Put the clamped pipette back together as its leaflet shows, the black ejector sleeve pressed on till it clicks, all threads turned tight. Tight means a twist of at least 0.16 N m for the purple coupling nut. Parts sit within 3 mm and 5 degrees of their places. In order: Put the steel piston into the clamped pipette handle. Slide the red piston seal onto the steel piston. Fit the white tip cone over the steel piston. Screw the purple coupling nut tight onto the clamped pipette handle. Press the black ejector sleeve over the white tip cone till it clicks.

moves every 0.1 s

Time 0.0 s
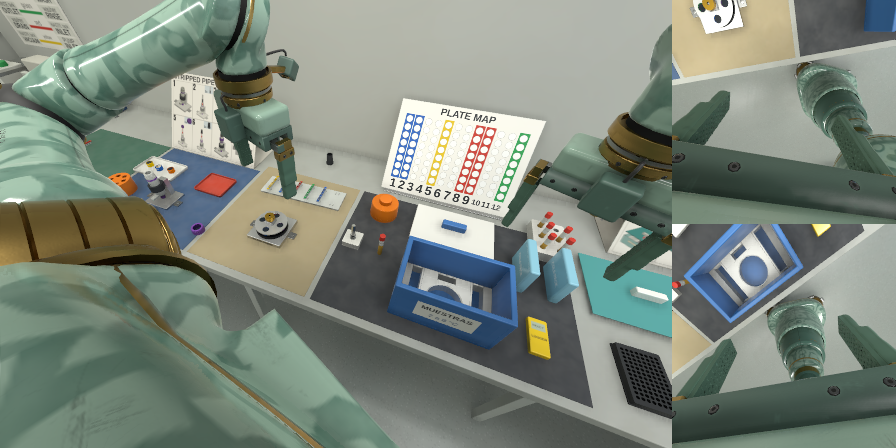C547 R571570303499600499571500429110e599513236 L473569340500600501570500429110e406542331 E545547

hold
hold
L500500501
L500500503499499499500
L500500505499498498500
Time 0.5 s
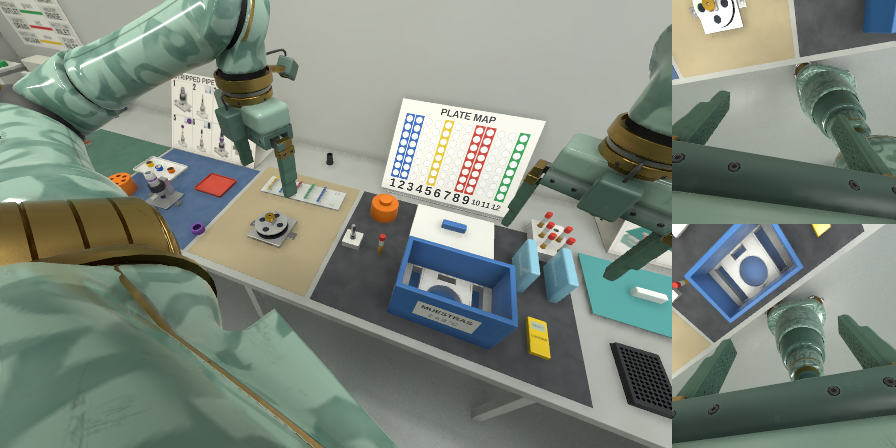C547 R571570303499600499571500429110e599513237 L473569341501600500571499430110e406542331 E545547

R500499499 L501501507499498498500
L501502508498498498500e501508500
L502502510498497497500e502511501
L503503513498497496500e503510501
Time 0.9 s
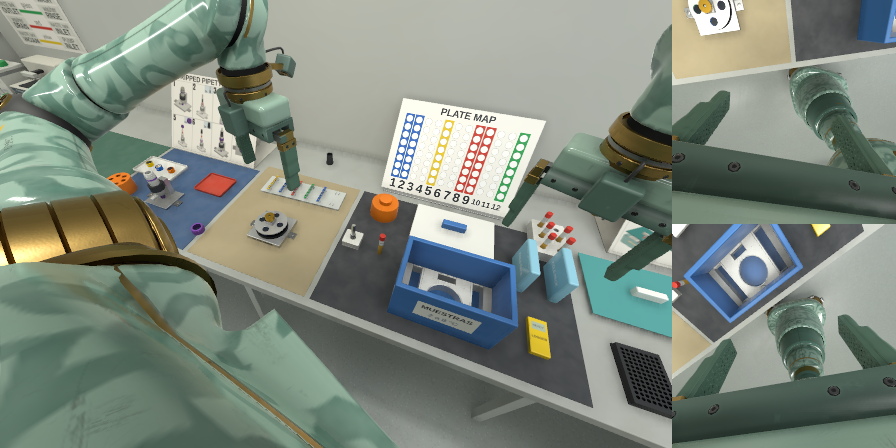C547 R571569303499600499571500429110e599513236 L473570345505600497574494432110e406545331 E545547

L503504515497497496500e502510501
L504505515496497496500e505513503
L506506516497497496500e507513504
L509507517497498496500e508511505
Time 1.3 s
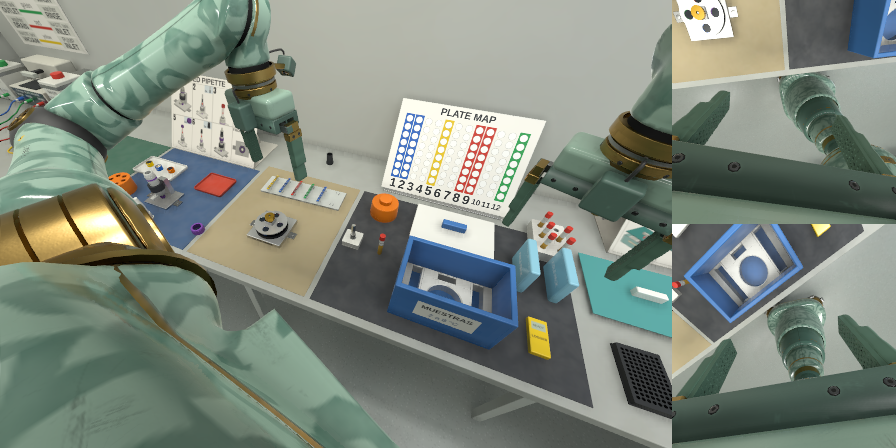C547 R571569303499600499571500429110e599513236 L476572352511599492576486436110e408549332 E545547

L510508517497499496500e512511507
L512508517497500497500e513513508
L514508518497500497500e517511510
L516507518497501497500
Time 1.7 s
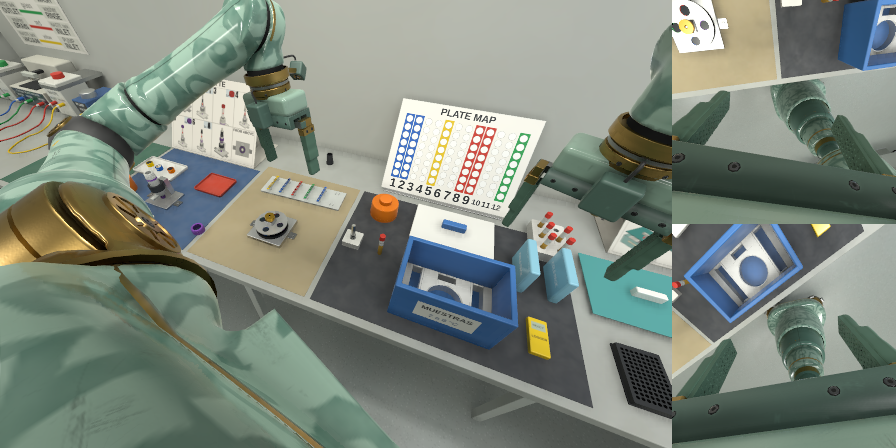C547 R571569303499600499571500429110e599513236 L481576359516598487575479437110e414554336 E545547

L518506517
L519505517499502499500e520502512
L519504517500503500500e522498513
L519502517501503501500e521496512
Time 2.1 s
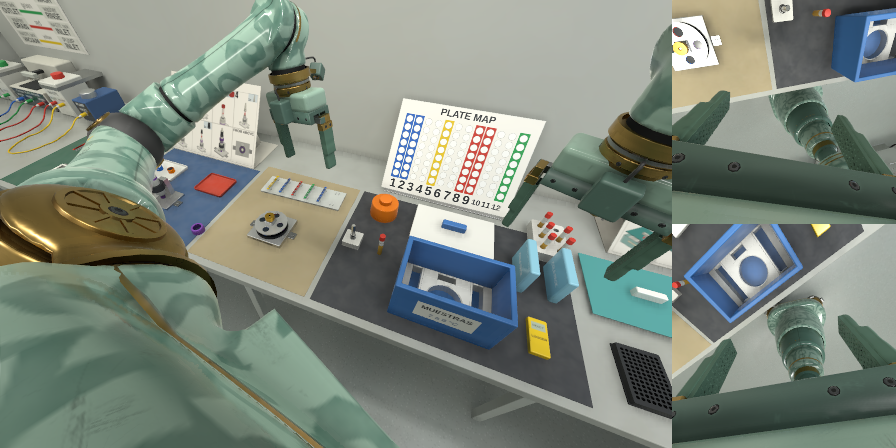C547 R571569303499600499571500429110e599513236 L489578367516597484573478435110e422555341 E545547

L519500517502503502500e522494512
L517497518503503503500e523491512
L515495517504503503500e519488510
L514493517505502503500e518486509
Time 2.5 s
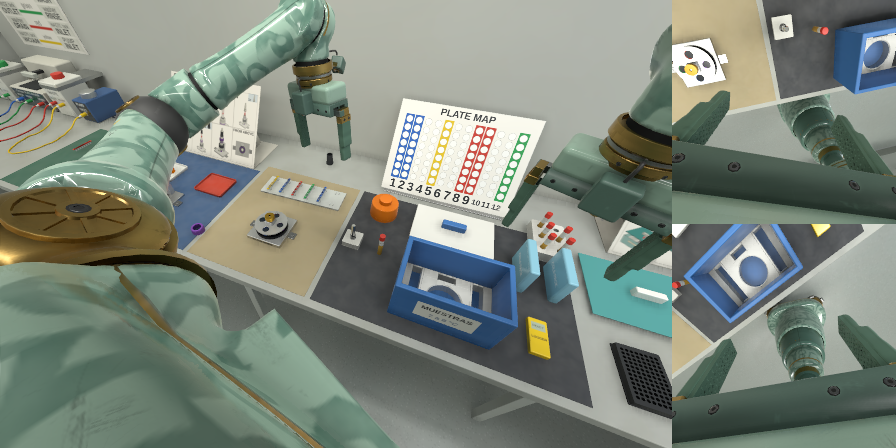C547 R571570303499600499571500429110e599513236 L495577374511599488571483431110e432551346 E545547

L511492517505502504500e517485508
L509490515505501504500e516485507
L506489514505501504500e512485505
L504489513505501504500e511485504
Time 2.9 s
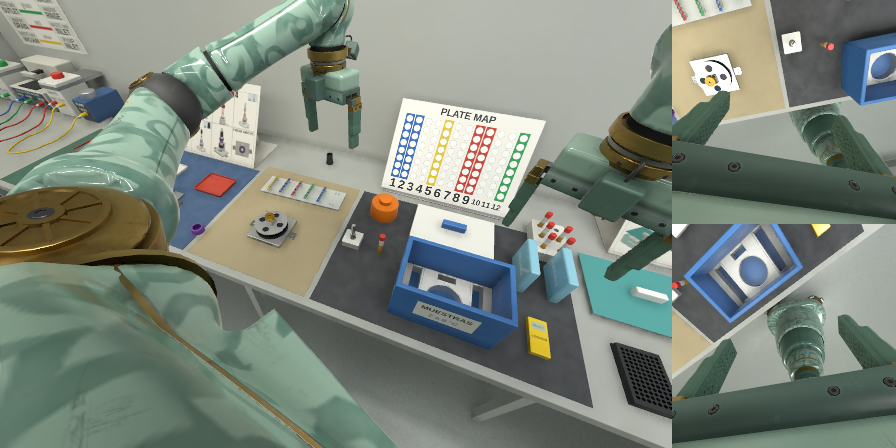C547 R571569303499600499571500429110e599512236 L499573381505600494570492429110e438545349 E545547

L502490512505500504500e509486503
L501491510504500503500e507489502
L501492508503500502500e504490501
L500494506502500501500
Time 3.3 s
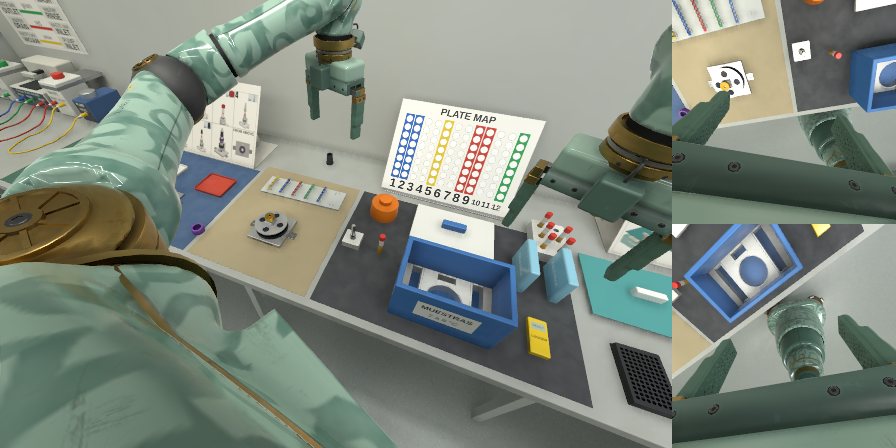C547 R571569303499600499571500429110e599512236 L500570385501600499571499429110e442539350 E545547

L500496503502500501500
hold
hold
hold
R500501500 L499501500
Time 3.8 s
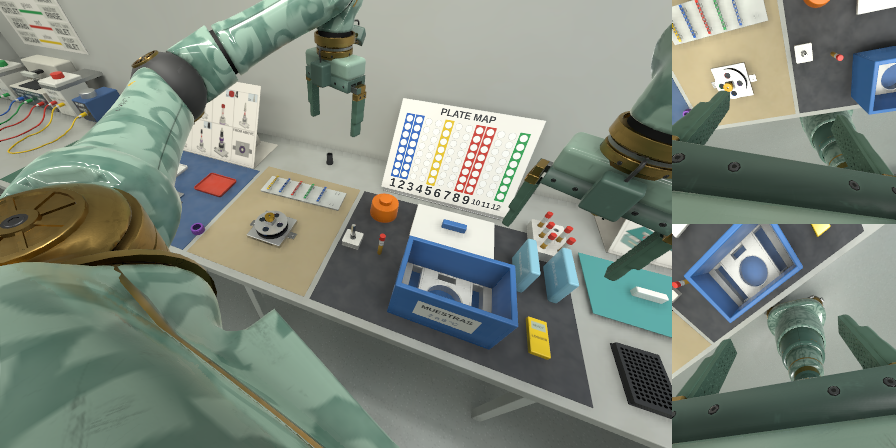C547 R571569303499600499571500429110e599512236 L500569386500600500570500429110e442539350 E545547

R500507500e500503501 L500506500e498501500
R500515500e500508501 L500514500e497505501
R500521500e502515501 L500522500e497512502
R500526500e504520502 L500527500e497518502
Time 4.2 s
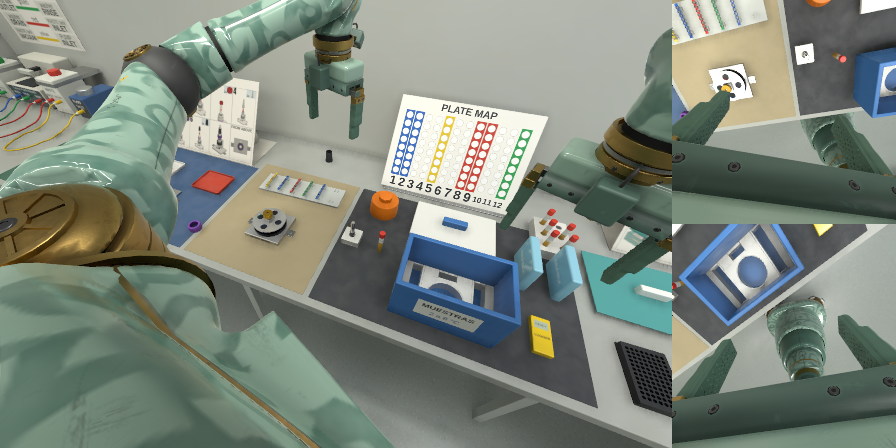C547 R570571302499600499571500429110e598511236 L499570385500600500570500429110e440536349 E545547

R500523500e504518502 L500523500e498517502
R500519499e503516502 L500518500499500500500e499515502
R500518499e503517502 L500518499e500517503
R500521500e504520502 L500521499500500500500e498520503
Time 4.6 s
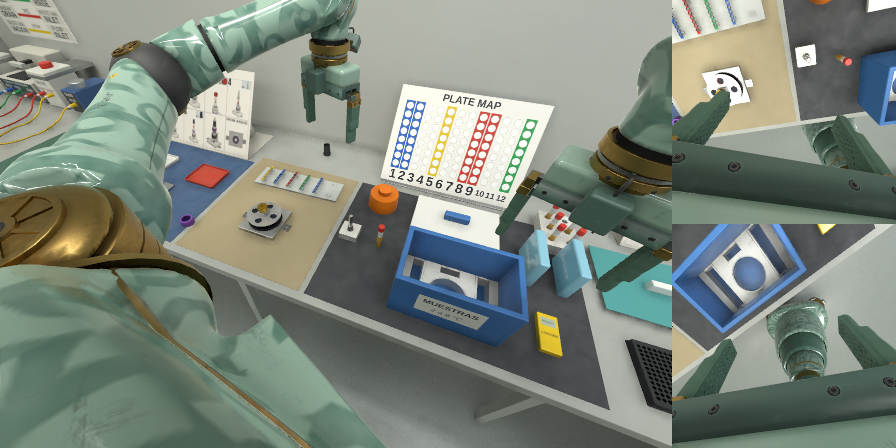C547 R569572300499600499571500429110e598510235 L497571383500600499570500429110e438535348 E545547

R500523500e505521503 L500522500e497522502
R499520499e504518502 L499519500e498519502
R499515499e503515502 L499515499e498517502
R499509498e502511501 L499509498e499514502
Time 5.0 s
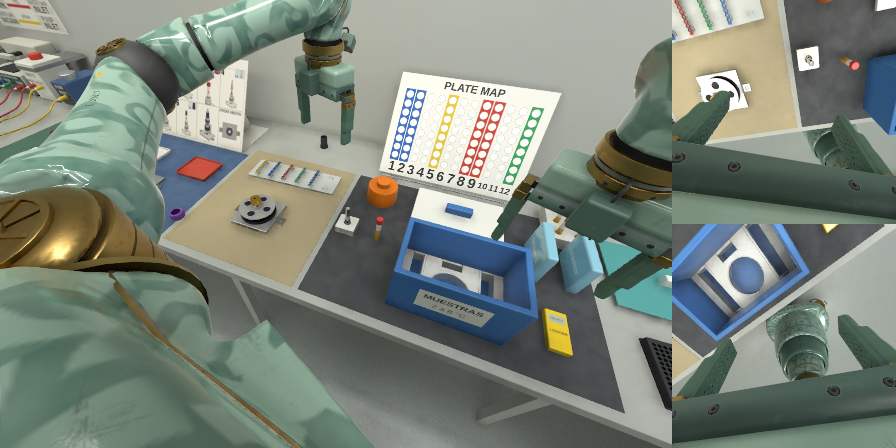C547 R566571298499600499571500429110e597509233 L494570381500600500570500429110e434534347 E545547

R499502499 L499502499
hold
hold
hold
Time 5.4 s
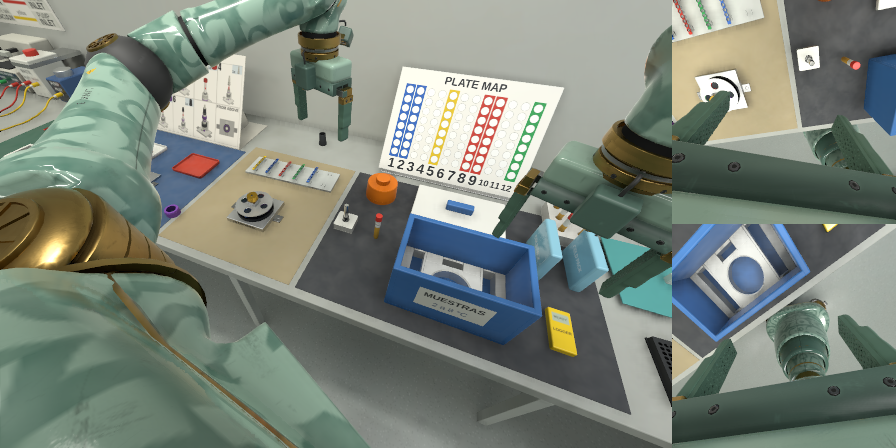C547 R565568297499600499571500429110e597507233 L493568380500600500570500429110e433533346 E545547

hold
L505509498500500500481
L510518495501500500460
L515528492501500500460
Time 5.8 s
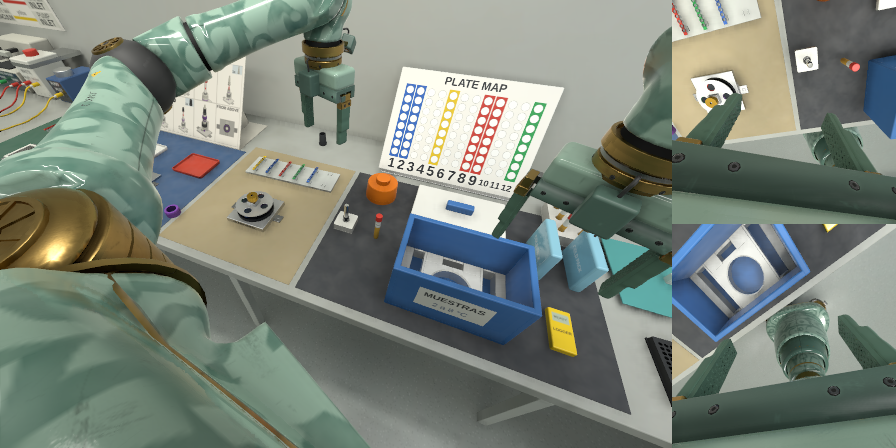C547 R565569297499600499571500429110e597507233 L495572379500600500571500429072e434535347 E545547

L518534490500500500469
L520538490
L521540490500500499492
L519539491
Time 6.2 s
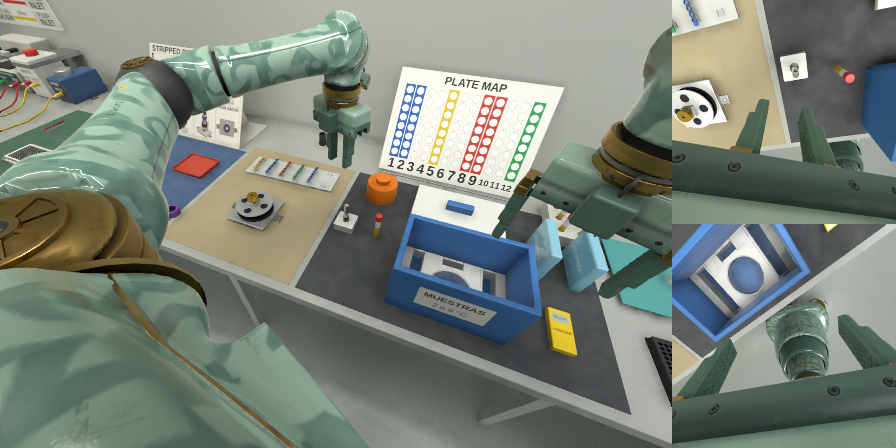C547 R565569297499600499571500429110e597507233 L504588375499600500571500429033e438541348 E545547

L515536492
L509529495
L503521498
L500511499
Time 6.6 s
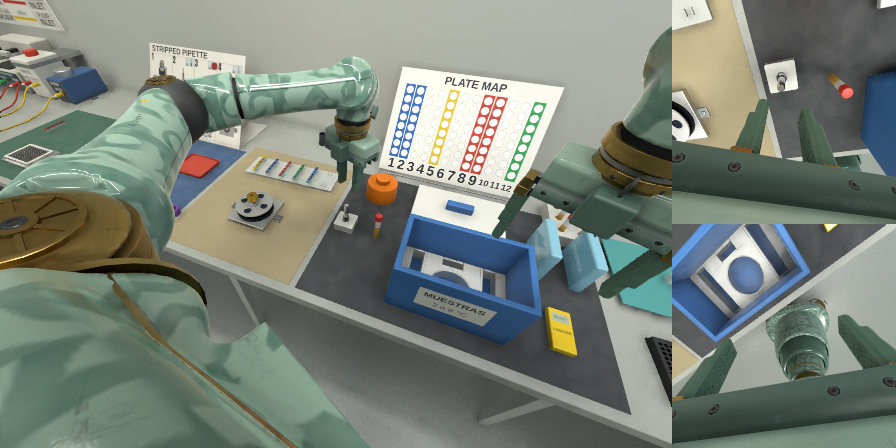C547 R565569297499600499571500429110e597507233 L508601374500600500571500429033e441546348 E545547

hold
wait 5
L499499499
hold
hold
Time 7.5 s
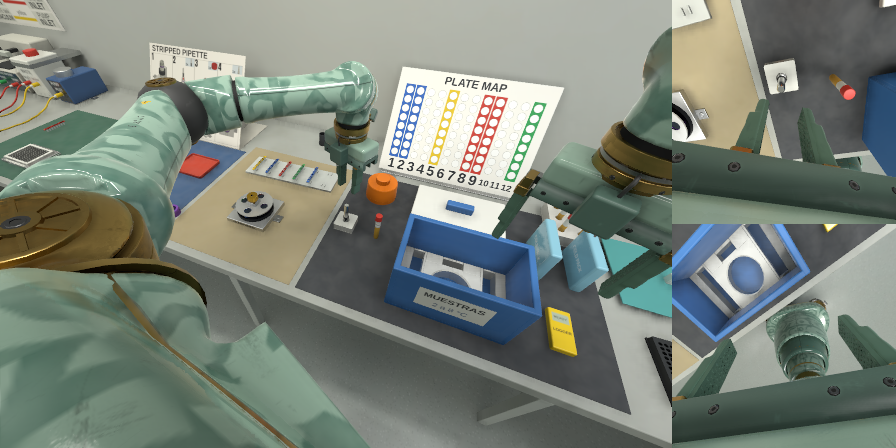C547 R565569297499600499571500429110e597507233 L508601373500600500571500429033e441546348 E545547

L500499500
L500506500
L499518501
L498531502
L499539502
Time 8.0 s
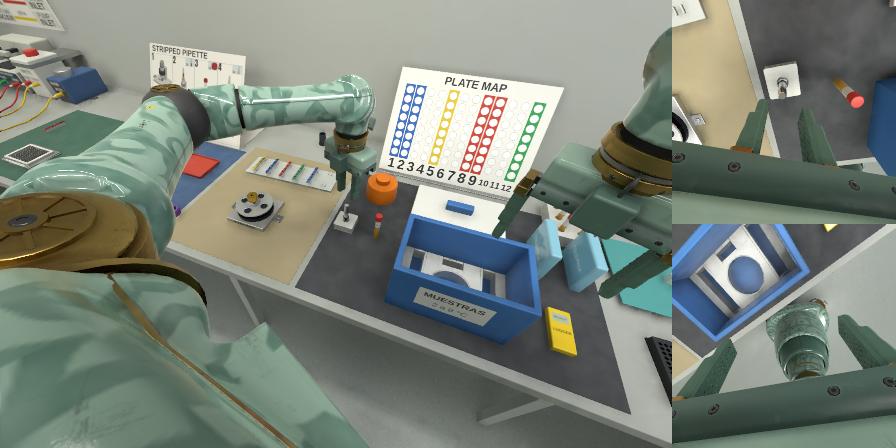C547 R565569297499600499571500429110e597507233 L508609374500600500571500429033e441549348 E545547

L499539501
L499532499
L499520499
L500508499
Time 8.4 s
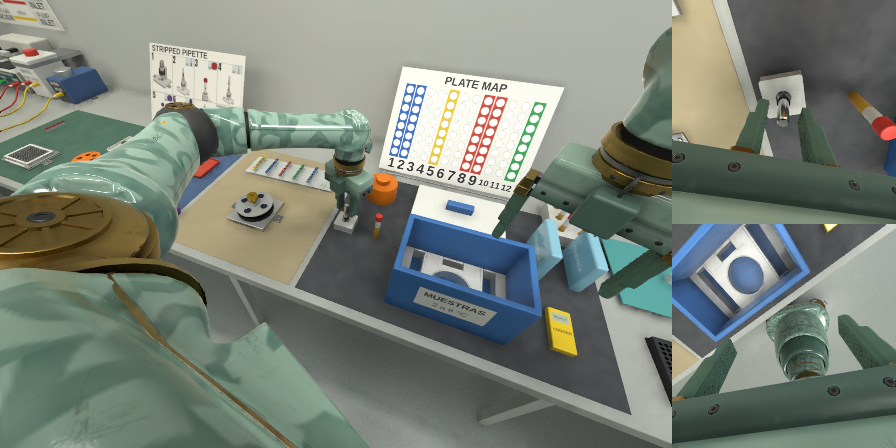C547 R565569297499600499571500429110e597507233 L507622374500600500571500429033e442555347 E545547

hold
hold
L500500500500500500476
hold
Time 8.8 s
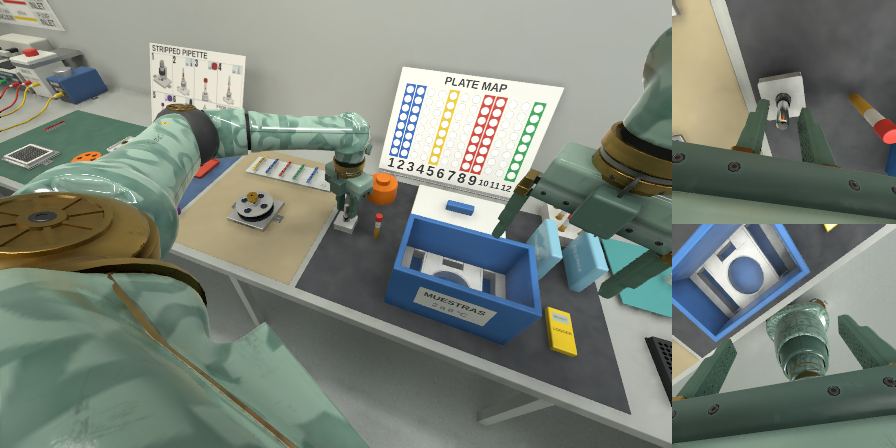C547 R565569297499600499571500429110e597507233 L508623375500600500571500429018e442555347 E545547

hold
L500499499500500500497
hold
L499499499500500500497
L499499500500500500497
L500499500500500500497
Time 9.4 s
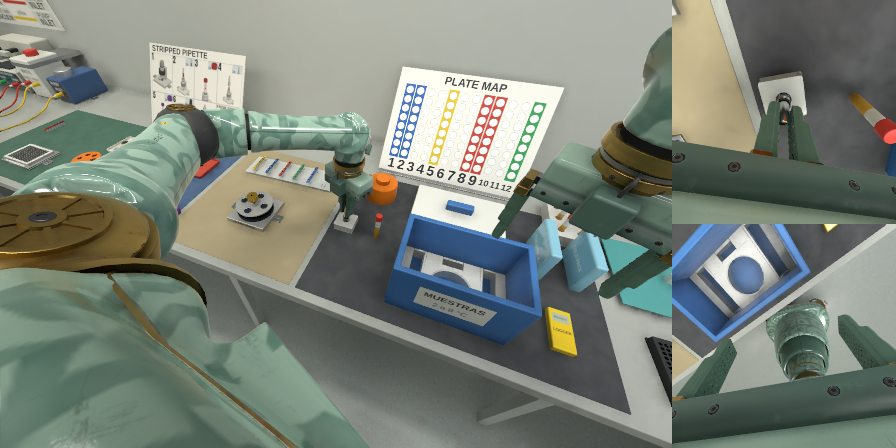C547 R565569297499600499571500429110e597507233 L508623375500600500571500429011e442555347 E545547

L500500499500500500497
L500500499500500500497
L500500499500500500497
L500500499500500500504
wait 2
R502502501500504502496 L500489500
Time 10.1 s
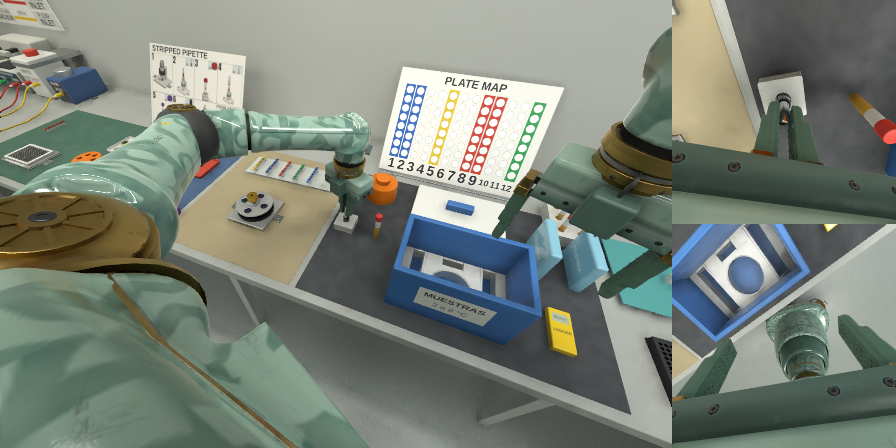C547 R565569297499600499570500429110e597507233 L508623374500600500571500429011e442555347 E545547

R505504502499508503489 L500477500
R508505503498512505500 L500463500
R509507505498515506492 L500454500
R510508506498517507500 L500450500500500500500
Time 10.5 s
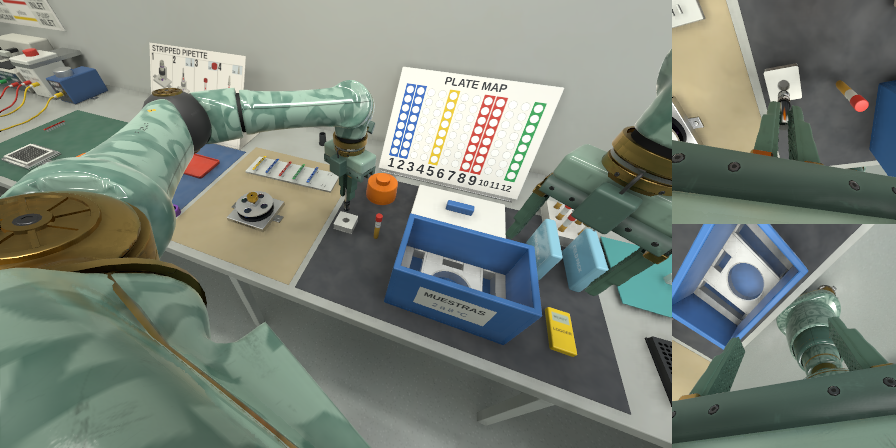C547 R568572299491600497555503417091e599511233 L508606374500600500571500429011e441550348 E545547

R510508506498517507493 L500450500
R511508506498517507500 L500451500
R510508507498517507492 L500453500
R510508507498517507500 L499463500
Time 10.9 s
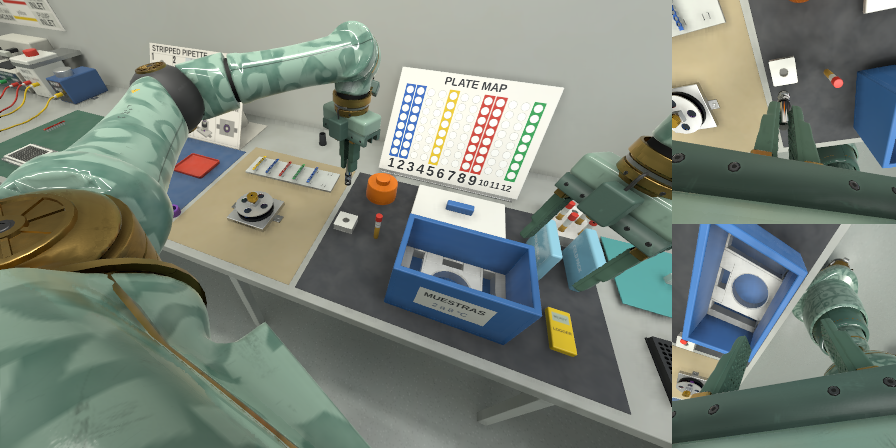C547 R573575302480598497532504405076e601517233 L508586374501600500571500429011e441542348 E545547

R510507507499517506493 L499474500
R511508507499517506500 L500487500
R510508507499517507494
R511508507499517507500 L500499500
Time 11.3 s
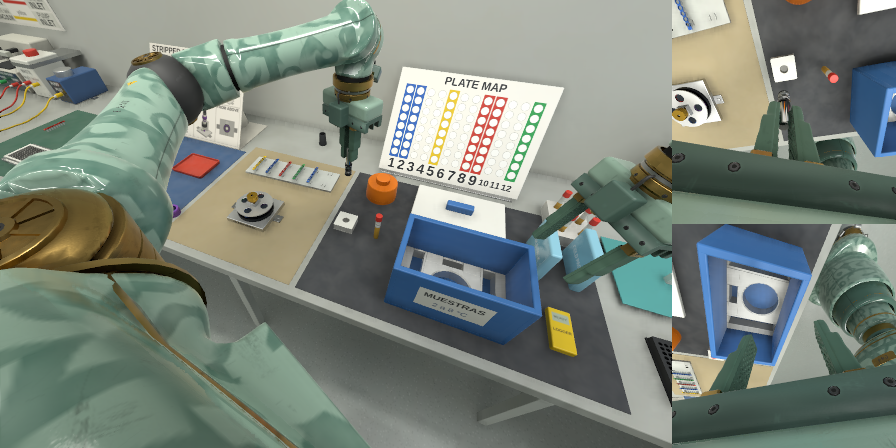C547 R577579305470595502507504400063e603522233 L508582374500600500571500429011e441539349 E545547

R511508508500517507494
R510507508501517507500
R511507508501517507496
R511507508501517507500
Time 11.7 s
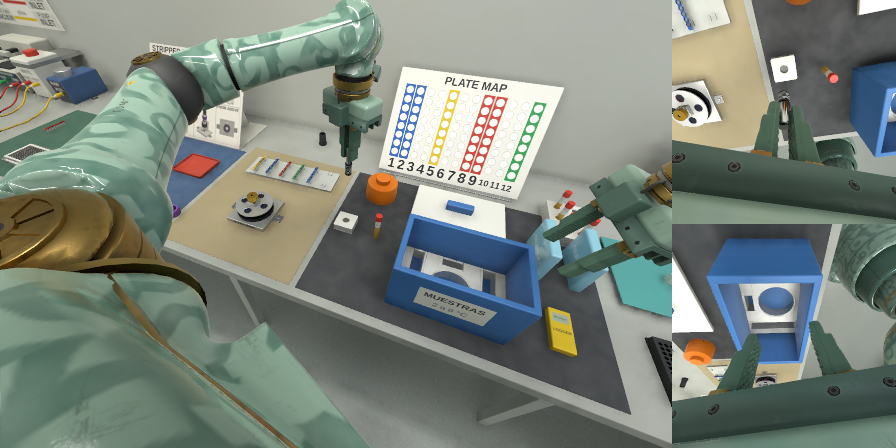C547 R582582309462592511482504402053e605528231 L508582374500600500571500429011e441539349 E545547

R511508508502517507496
R511508509503517507500
R512507509503517506500
R512507509504518506500
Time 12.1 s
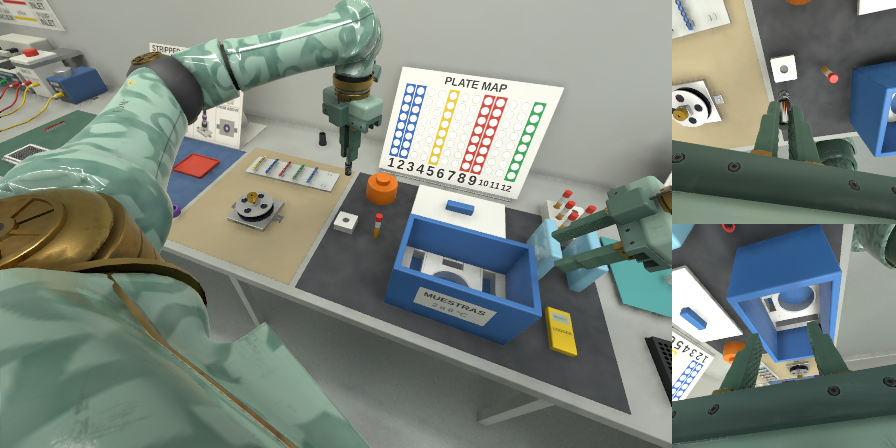C547 R587585313457587524457504410049e608534228 L508582374500600500571500429011e441539349 E545547

R512507509505518506495
R512507509505517506500
R512507509505516506497
R512507509505517506500
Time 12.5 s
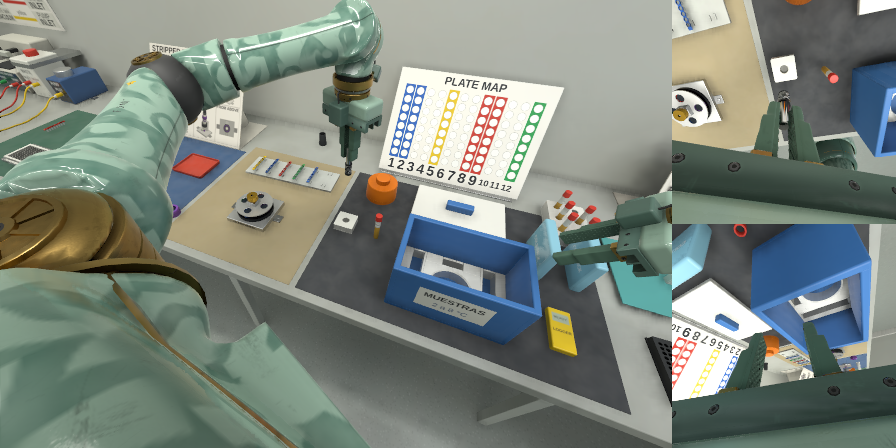C547 R592589317458581541435505424041e611540223 L508582374500600500571500429011e441539349 E545547

R512507509505517506500
R513506509505517506500
R513507509504517506496
R513507508504517506500
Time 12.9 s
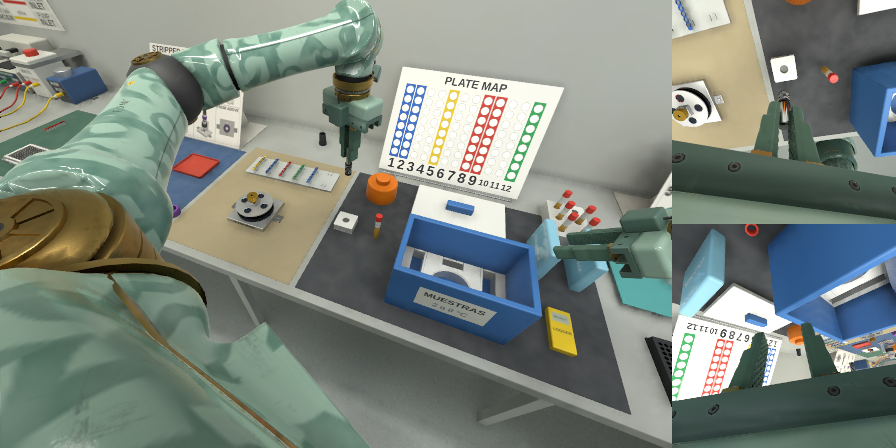C547 R598592321463575555418502443037e613546219 L508582374500600500571500429011e441539349 E545547

R511507508504515505500
R508511505503510503500
R505514502502506502500
R502510501
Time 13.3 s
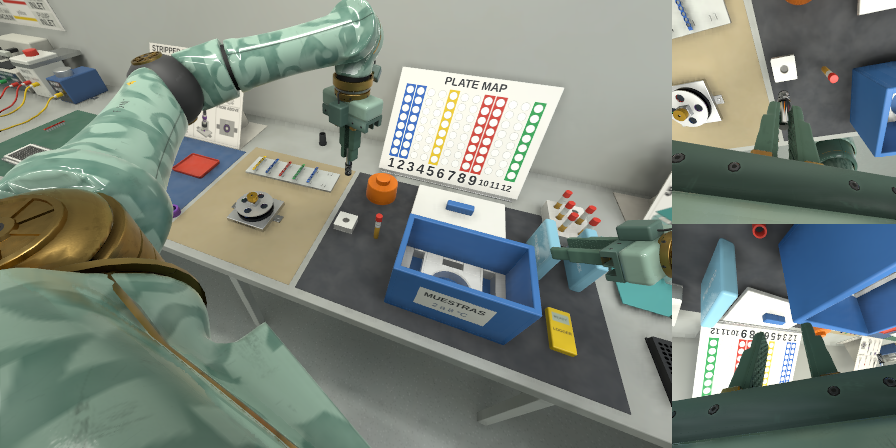C547 R601597323468571563411499455037e613551217 L508582374500600500571500429011e441539349 E545547

R500503500501501500500
hold
hold
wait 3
R499498499
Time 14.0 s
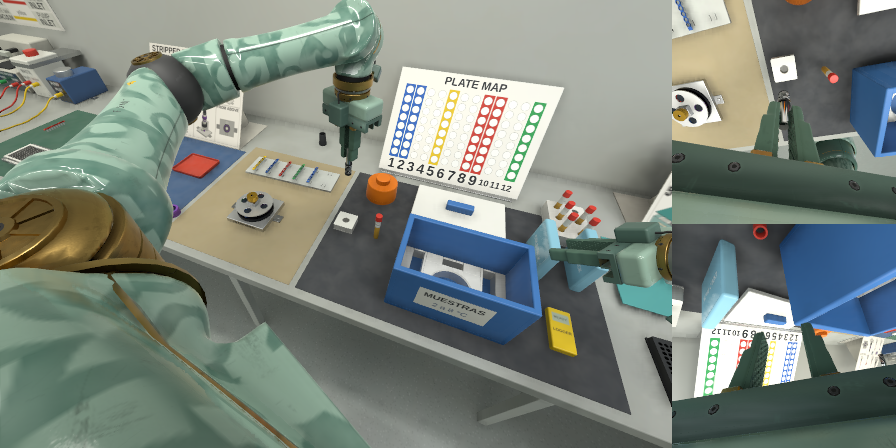C547 R601597323468571563411500455037e613552217 L508582374500600500571500429011e441539349 E545547

hold
hold
R500500500
hold
R501502501500498500496
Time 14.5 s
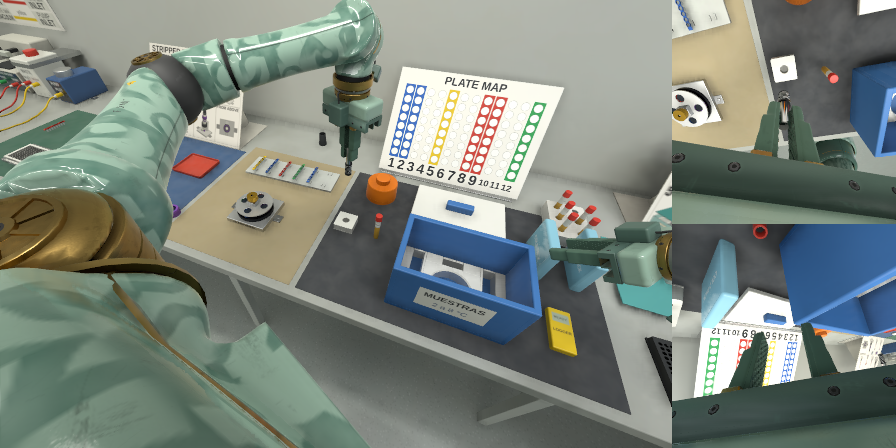C547 R601597323468571563411500455037e613551217 L508582374500600500571500429011e441539349 E545547

R503507504500495500500
R503516505500494500500
R502528503
R501536501500499500500
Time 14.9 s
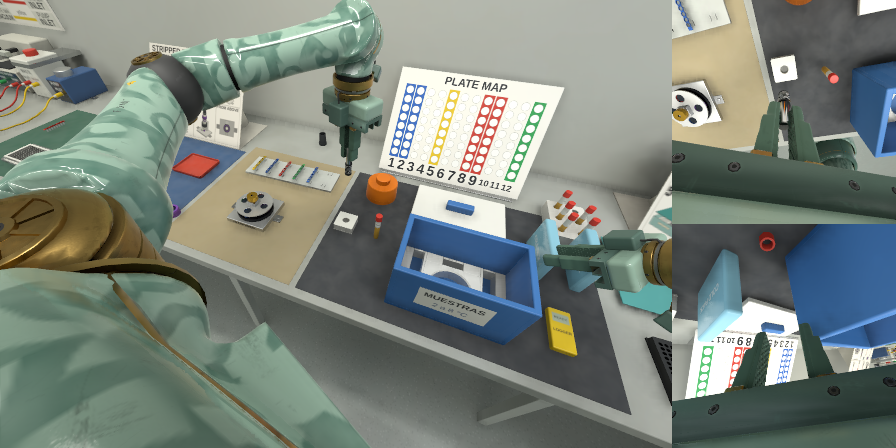C547 R602606325464570561414500449033e611556221 L508582374500600500571500429011e441539348 E545547

R500538500
R500537499500500499500
R499536499
R500532499
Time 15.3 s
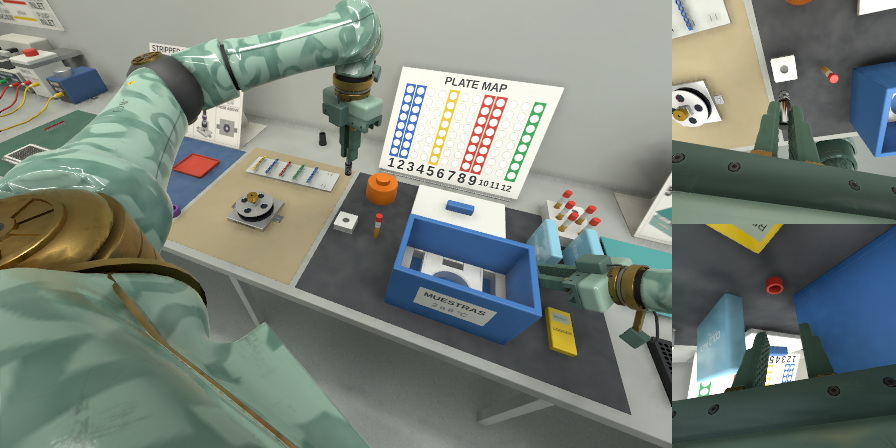C547 R602622325464571561414500449033e607564223 L508582374500600500571500429011e441539349 E545547

R500525499
R501516500
hold
hold
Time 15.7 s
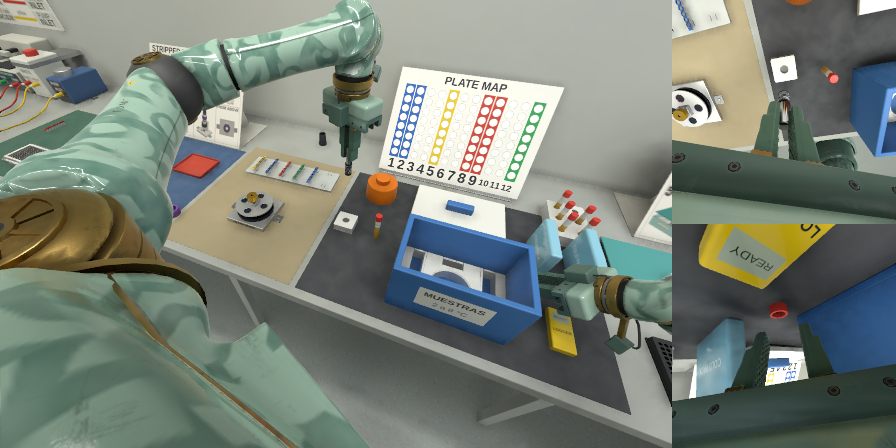C547 R602628325464571561414500449033e604569225 L508582374500600500571500429011e441539349 E545547

R500499499
hold
R500502499
R500507499
R500511500
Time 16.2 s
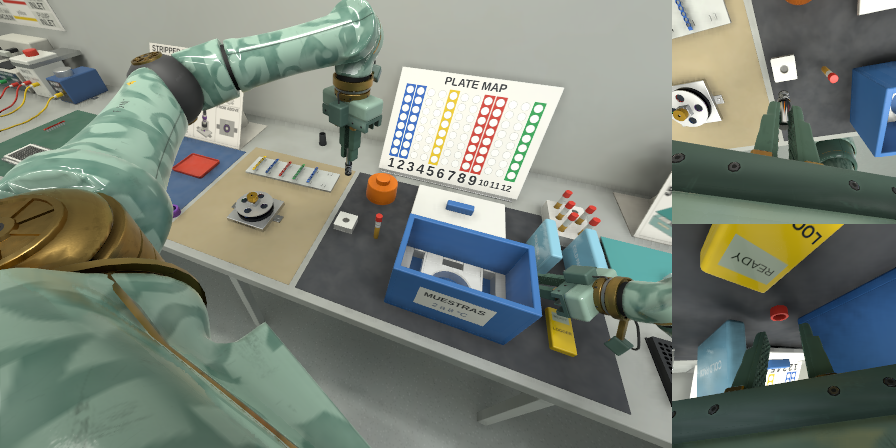C547 R603629325464571561414500449033e603569225 L508582374500600500571500429011e441539349 E545547

R500512500
R500509500
hold
R500500499
